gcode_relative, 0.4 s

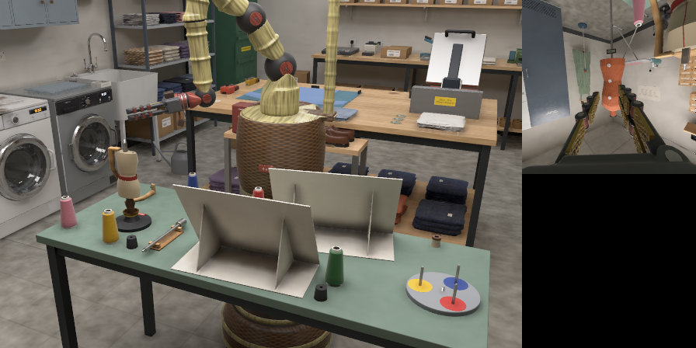R 385 -468 375, 55 -82 -17, 83 56 -2, 40. Base. Camera 1934 560 805, -89 -30 -35, -32 95 1

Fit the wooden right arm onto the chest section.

G91 G1 X-14.8 Y-1.7 Z-11.2 A-8.3 B12.8 C4.6 S39.9
